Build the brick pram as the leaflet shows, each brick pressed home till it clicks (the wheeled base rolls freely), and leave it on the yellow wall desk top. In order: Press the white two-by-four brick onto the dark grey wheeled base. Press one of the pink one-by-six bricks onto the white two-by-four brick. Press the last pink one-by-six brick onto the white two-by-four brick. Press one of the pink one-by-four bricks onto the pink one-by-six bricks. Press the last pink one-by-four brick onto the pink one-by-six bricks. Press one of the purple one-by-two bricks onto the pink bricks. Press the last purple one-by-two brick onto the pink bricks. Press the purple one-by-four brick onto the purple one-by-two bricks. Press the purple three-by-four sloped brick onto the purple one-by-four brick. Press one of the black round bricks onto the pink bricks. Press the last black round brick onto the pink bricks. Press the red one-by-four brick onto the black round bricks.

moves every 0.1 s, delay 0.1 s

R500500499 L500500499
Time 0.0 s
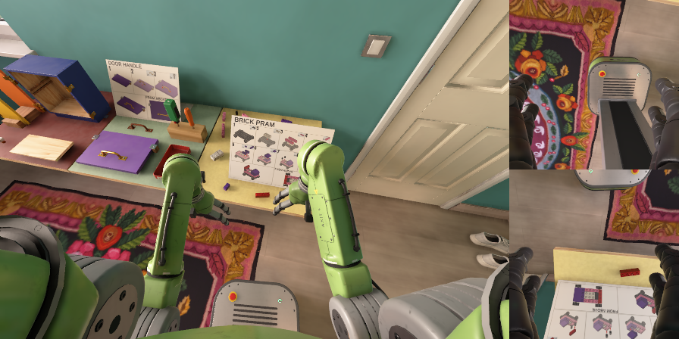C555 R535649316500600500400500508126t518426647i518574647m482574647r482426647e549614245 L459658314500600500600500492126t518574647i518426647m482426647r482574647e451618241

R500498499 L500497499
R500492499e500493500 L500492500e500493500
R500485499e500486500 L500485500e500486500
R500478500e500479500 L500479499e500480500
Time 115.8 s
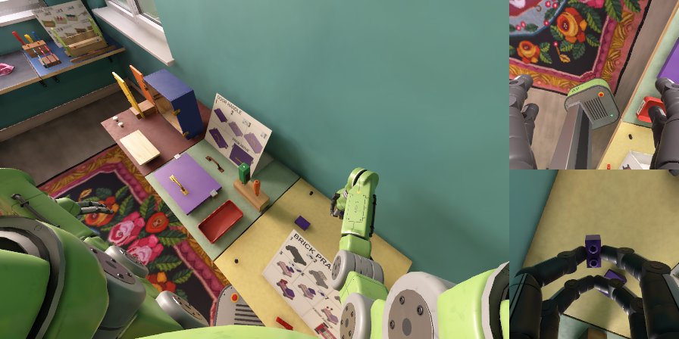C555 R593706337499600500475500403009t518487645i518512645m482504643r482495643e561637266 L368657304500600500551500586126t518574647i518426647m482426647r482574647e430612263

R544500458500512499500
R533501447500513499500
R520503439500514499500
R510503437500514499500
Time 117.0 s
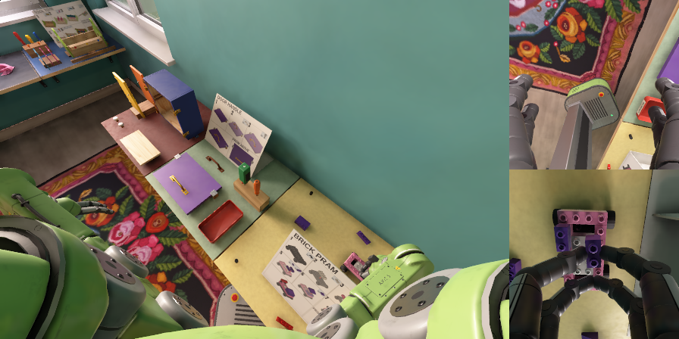C555 R608715277499600501428500431009t518487645i518512645m482504643r482495643e544640238 L368657304500600500551500586126t518574647i518426647m482426647r482574647e431612264

R500508496
R500503499
hold
hold
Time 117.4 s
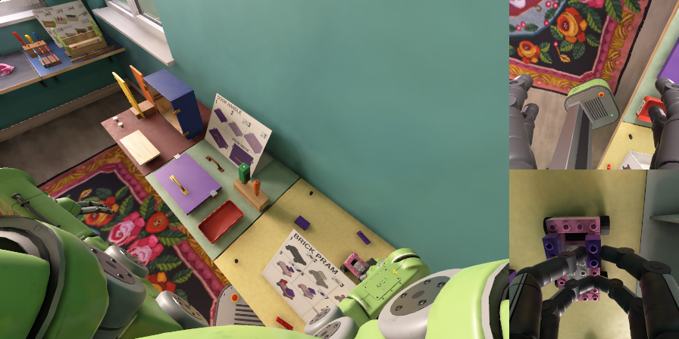C555 R608718275500600500425500434009t518487645i518512645m482504643r482495643e542641237 L368657304500600500551500586126t518574647i518426647m482426647r482574647e430612263

R500502500500502500500
R500505500500503501500
hold
R501503499
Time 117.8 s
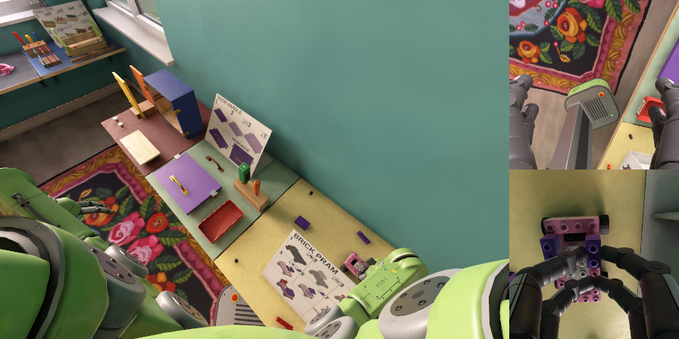C555 R608719275499600500424500436009t518487645i518512645m482504643r482495643e543641237 L368657304500600500551500586126t518574647i518426647m482426647r482574647e431612263

R500502499
R500502499
hold
R500501499
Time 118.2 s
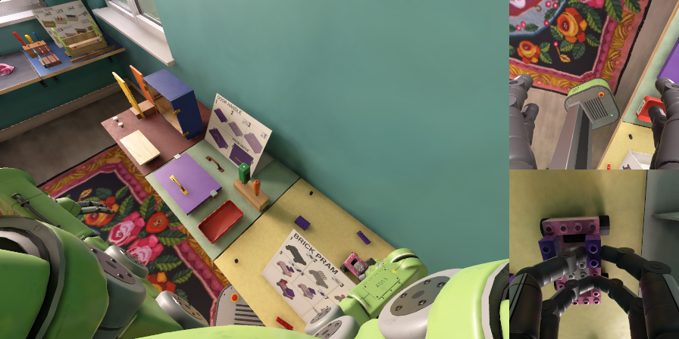C555 R608720275499600500424500436009t518487645i518512645m482504643r482495643e543641237 L368657304500600500551500586126t518574647i518426647m482426647r482574647e430612263

R500502499
hold
R500503499
R500504499
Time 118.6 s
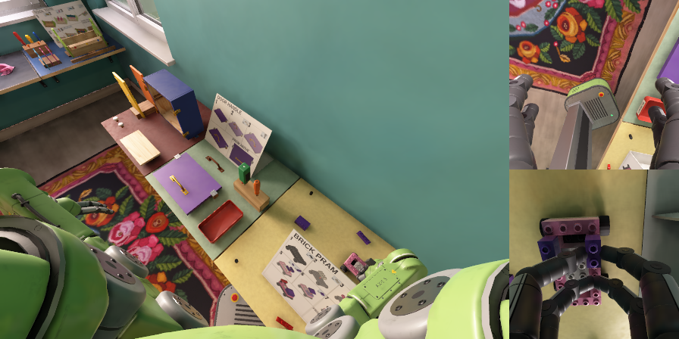C555 R608721275500600500423500436009t518487645i518512645m482504643r482495643e543641237 L368657304500600500551500586126t518574647i518426647m482426647r482574647e431612263

R499504499
R499504499500500501500t500524488i500464477
hold
hold
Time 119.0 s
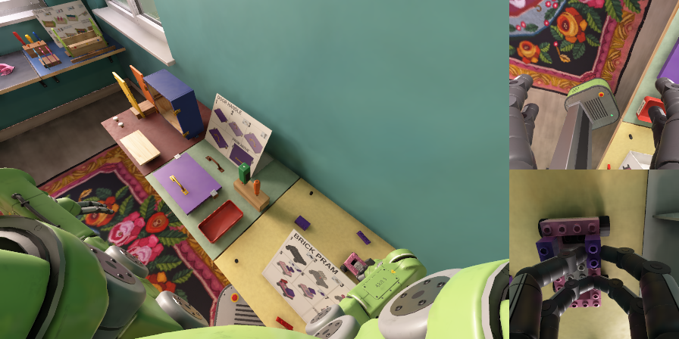C555 R608721275499600500423500436009t518487645i518512645m482504643r482495643e544642238 L368657304500600500551500586126t518574647i518426647m482426647r482574647e431612263

R500501499t500519491i500471484m500476485r500524486
R500500499500500500500t500507497i500490496m500491496r500509496
R501499500t500499500i500501500m500501500r500499500
Ri500501500
R501500499t500499500i500501500m500501500r500499500
Rt500498500i500501500m500501500r500499500
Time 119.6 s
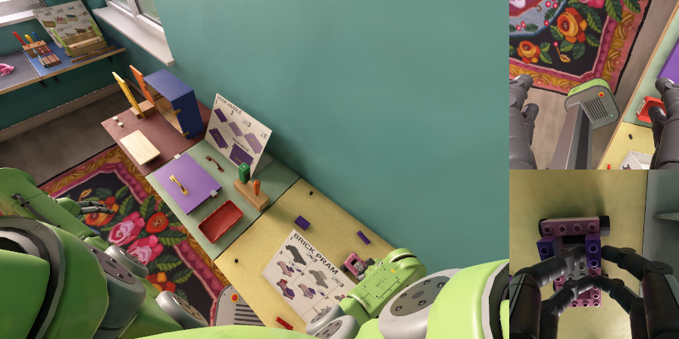C555 R608721275499600500423499436013t518485646i518514646m482506644r482492644e543641238 L368657304500600500551500586126t518574647i518426647m482426647r482574647e430612263

R500497499t500496500i500503500m500503500r500497500
R500492500
R500485500m500506501r500494501
R501481500500502500500t500499501i500503501m500510502r500492502
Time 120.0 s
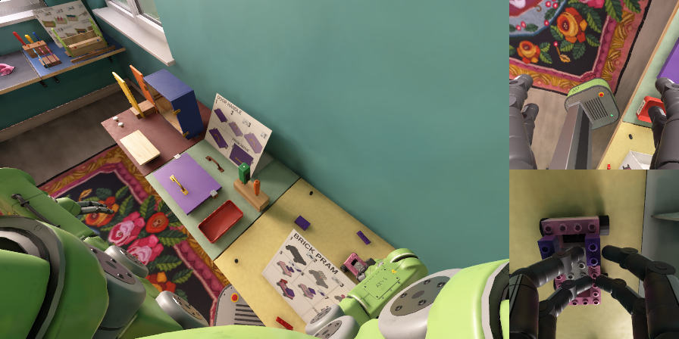C555 R608720275499600500423500436019t518482646i518517646m482509644r482490644e543641237 L368657304500600500551500586126t518574647i518426647m482426647r482574647e430612263

R504480506501511501500t500493501i500508501m500515502r500486502
R508484513502521502500t500487501i500514501m500518502r500483502
R514492523504530502500t500483500i500517500m500520501r500481501
R518501531505535502500t500482500i500518500m500520500r500481500
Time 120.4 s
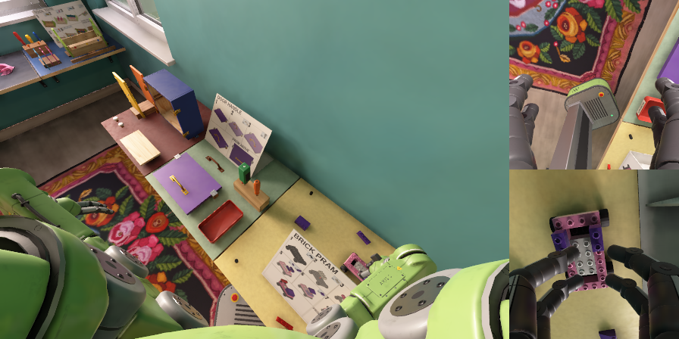C555 R609712278499600502415500448034t518474647i518524647m482523647r482477646e545641238 L368657304500600500551500586126t518574647i518426647m482426647r482574647e431612264

R520506534505538502500t500486500i500516500m500517500r500483500
R519507533506539501500
R518506532506539500500
R517505532506539499500
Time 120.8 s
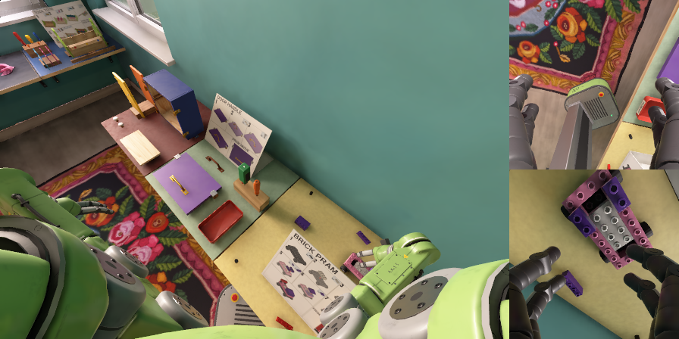C555 R617714291500600509400500498072t518455647i518544647m482544647r482456647e553642243 L368657304500600500551500586126t518574647i518426647m482426647r482574647e430612263

R517504532506539498500
R517505532505539497500
R517506532505537497500
R516506531504534497500
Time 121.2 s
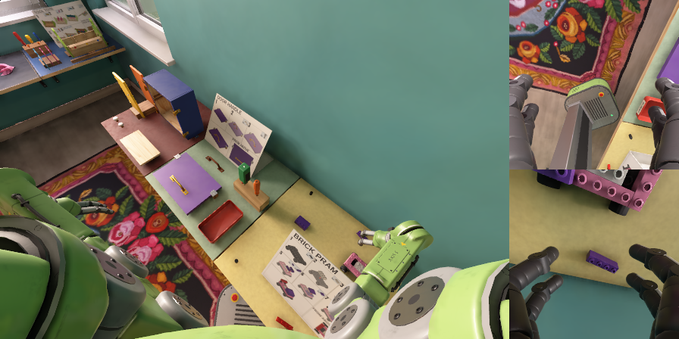C555 R624716305509599514415500552075t518455647i518546647m482546647r482454647e560643249 L368657304500600500551500586126t518574647i518426647m482426647r482574647e430612263

R513508525504529497500
R510509518503524497500
R505509509502517498500
R502507504501510498500
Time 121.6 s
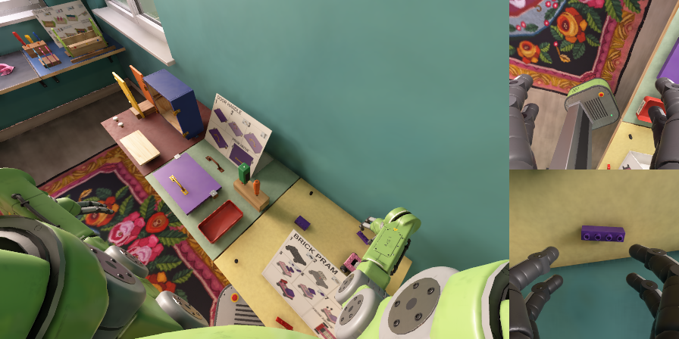C555 R630719316518597513444500583075t518455647i518546647m482546647r482454647e565642255 L368657304500600500551500586126t518574647i518426647m482426647r482574647e430612263

R500505500501505499500
hold
hold
hold
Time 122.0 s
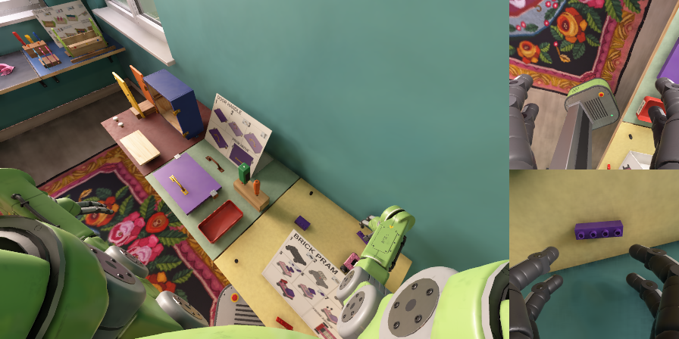C555 R631722317521597512452500588075t518455647i518546647m482546647r482454647e565642257 L368657304500600500551500586126t518574647i518426647m482426647r482574647e430612263

hold
R499506501500498500500
R498512503500497500500
R497518504500496500500
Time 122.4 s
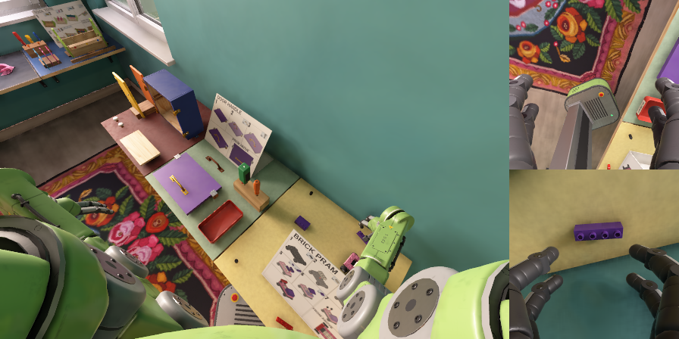C555 R631723318521597512451500587075t518455647i518546647m482546647r482454647e565642257 L368657304500600500551500586126t518574647i518426647m482426647r482574647e430612263

R498519503500497500500
R498518501500498500500
R500513500t500503500i500498500m500498500r500502500
R500509499t500508500i500492500m500492500r500508500
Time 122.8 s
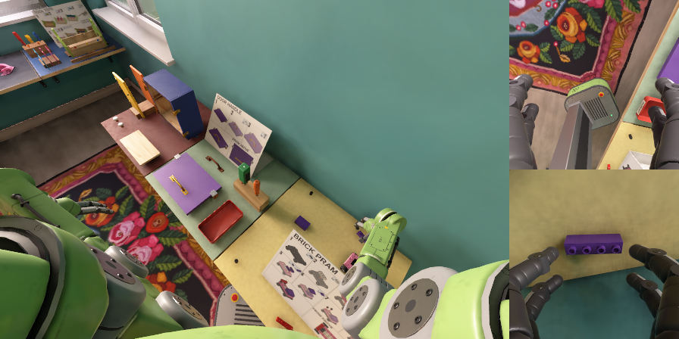C555 R630731319520597513447500585075t518455647i518546647m482546647r482454647e567642259 L368657304500600500551500586126t518574647i518426647m482426647r482574647e430612263

R500505499t500512500i500488500m500489500r500512500
Rt500512500i500488500m500489500r500512500
Rt500504500i500497500m500488500r500512500
Rt500499500i500501500m500487500r500512500
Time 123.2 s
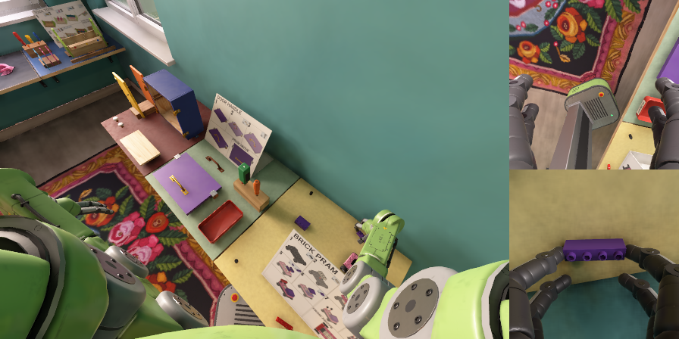C555 R630733319520597513447500585060t518463647i518539647m482535647r482466647e568642260 L368657304500600500551500586126t518574647i518426647m482426647r482574647e430612263

Rm500487499r500512499
Rt500516497i500479496m500483495r500517495
Rt500531490i500459486m500468484r500532484
Rt500541484i500446475m500461475r500540475
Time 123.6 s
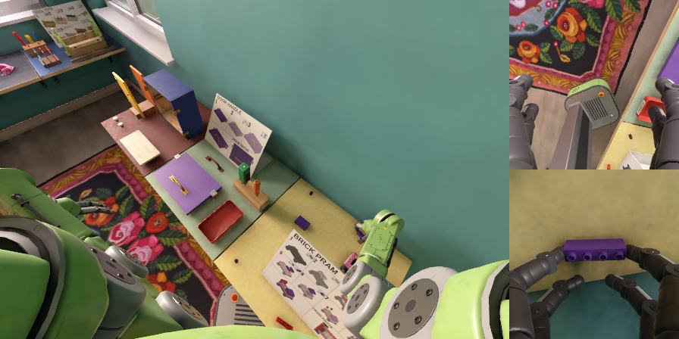C555 R630733319520597513447500585058t518464647i518539647m482516644r482484644e568642260 L368657304500600500551500586126t518574647i518426647m482426647r482574647e430612263

Rt500539484i500446475m500473482r500527482
R501496499t500541483i500443473m500476486r500524486
R500492499
R500484499m500476485
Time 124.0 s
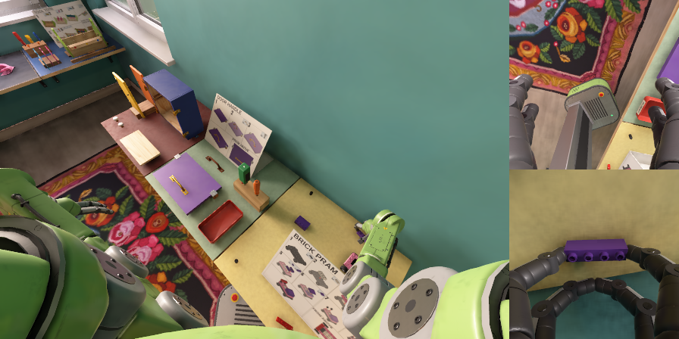C555 R630732319521597513447500585056t518466646i518538646m482505639r482495638e568642260 L368657304500600500551500586126t518574647i518426647m482426647r482574647e430612263

R499478497500501500500
R498473491500506500500
R495474480500513500500
R492477467500520500500
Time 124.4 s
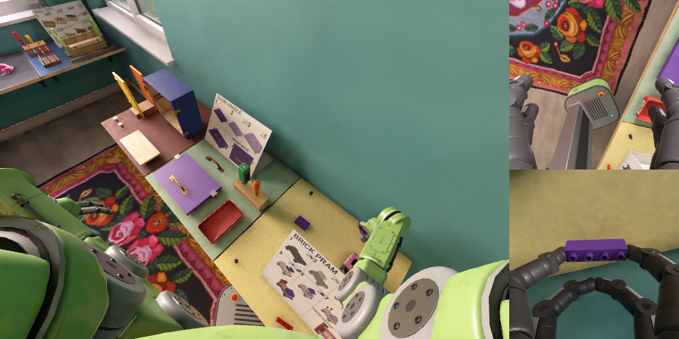C555 R629723317521597512452500588056t518466646i518538646m482505639r482496639e565642256 L368657304500600500551500586126t518574647i518426647m482426647r482574647e430612263

R491481457499525500500
R493483455499530500500
R497483459499533500500
R499483462499534500500
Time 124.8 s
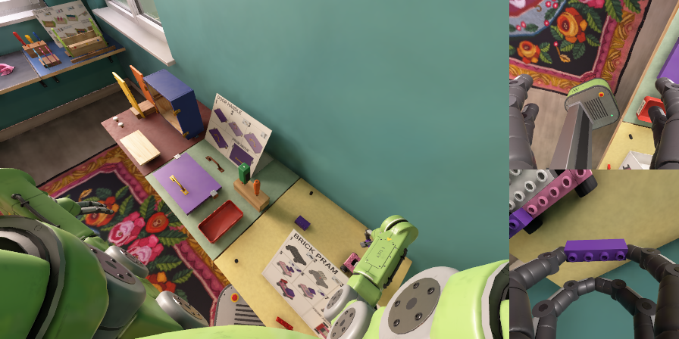C555 R626714300524597503488500599056t518466646i518538646m482505639r482496639e556644247 L368657304500600500551500586126t518574647i518426647m482426647r482574647e431612263

R500485462499534500500
R499487460500534501500
R497490458500534501500
R495492459499532500500
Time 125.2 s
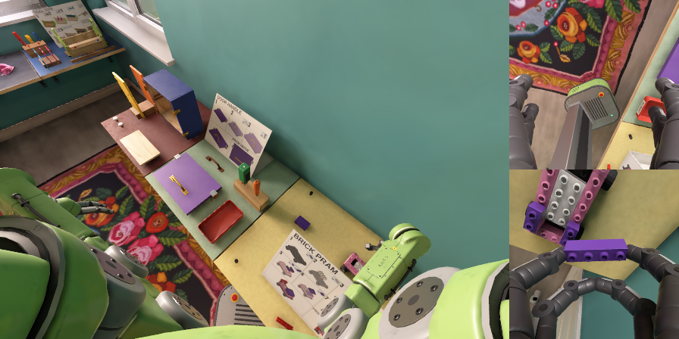C555 R625708284523597493535499594056t518466646i518538646m482505639r482496639e551644242 L368657304500600500551500586126t518574647i518426647m482426647r482574647e430612263

R493496462499530500500
R494504469499526500500
R495511478499520500500
R497514488499513500500
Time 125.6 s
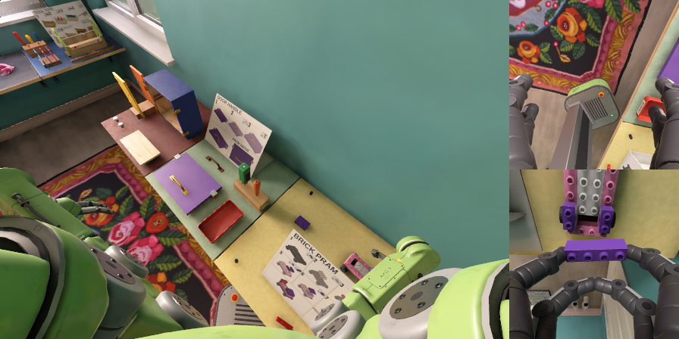C555 R623708270518597484569499573056t518466646i518538646m482505639r482496639e547643239 L368657304500600500551500586126t518574647i518426647m482426647r482574647e431612264

R499512495499508500500
R500507499
R500503499
hold
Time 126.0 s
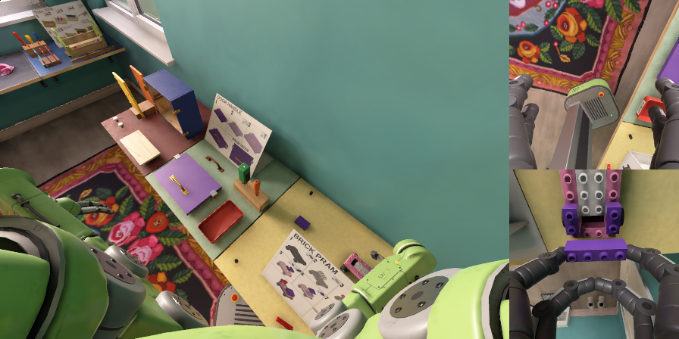C555 R622712268516597481575500566056t518466646i518538646m482505639r482496639e547644239 L368657304500600500551500586126t518574647i518426647m482426647r482574647e430612263

hold
R501504497
R501509495501501501500
R501512496
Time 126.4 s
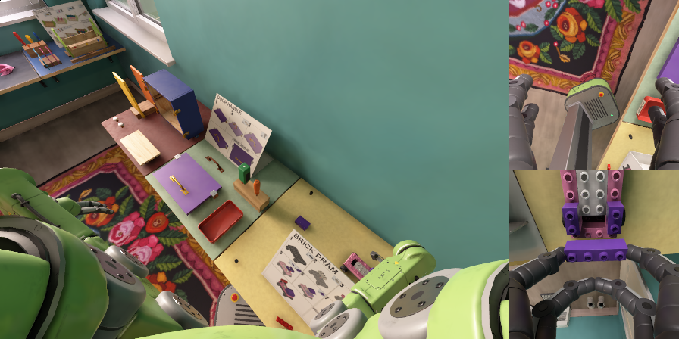C555 R622713267516597481575500566056t518466646i518538646m482505639r482496639e547644239 L368657304500600500551500586126t518574647i518426647m482426647r482574647e430612263

R501511498500500500500
R500509499
R500507499
hold
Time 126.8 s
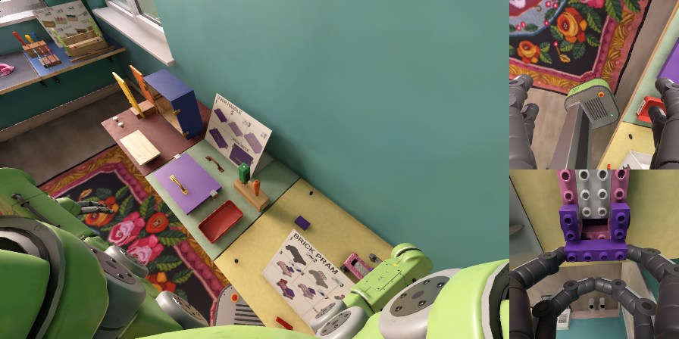C555 R622718267515597482576500565056t518466646i518538646m482505639r482496639e547644240 L368657304500600500551500586126t518574647i518426647m482426647r482574647e430612263

hold
hold
R499500501
R498501502
hold
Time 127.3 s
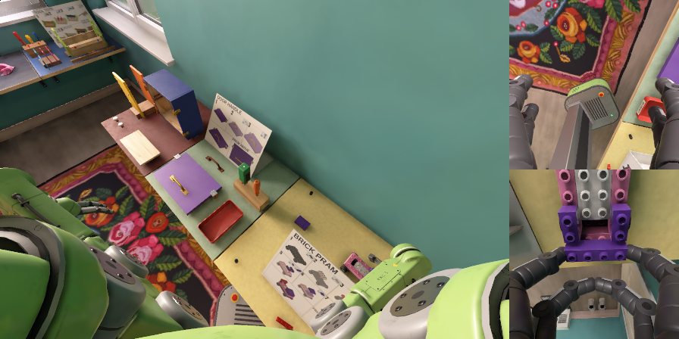C555 R622718267516597482576500565056t518466646i518538646m482505639r482496639e547644240 L368657304500600500551500586126t518574647i518426647m482426647r482574647e430612263

R499502500
hold
R500501499
R501501499
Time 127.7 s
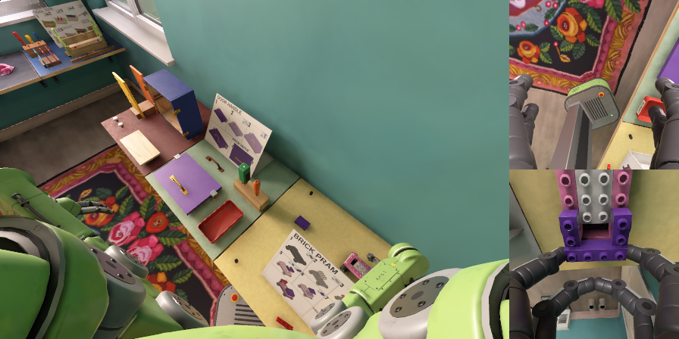C555 R621719267516597482576500565056t518466646i518538646m482505639r482496639e547644239 L368657304500600500551500586126t518574647i518426647m482426647r482574647e430612263

hold
R500501500
R500502500
hold
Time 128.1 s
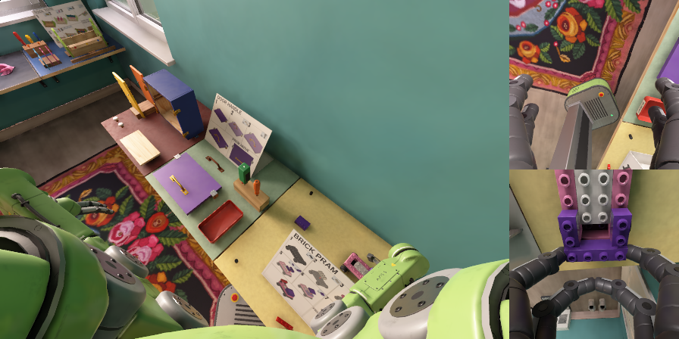C555 R621719267516597482576500565056t518466646i518538646m482505639r482496639e547645240 L368657304500600500551500586126t518574647i518426647m482426647r482574647e430612263

hold
hold
R501500499t501537486i499447478m500477486r500522486
Rt500518496i499474495m500489495r500511495
